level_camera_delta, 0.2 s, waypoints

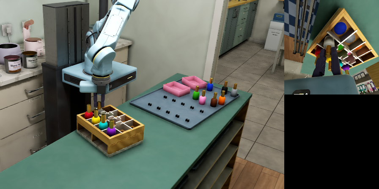R -118 528 1064, 1 100 0, 99 -1 13, 14. Base. Camera 1524, 3 41 91, 100 -7 0

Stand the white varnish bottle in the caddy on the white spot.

R500500500500500500512
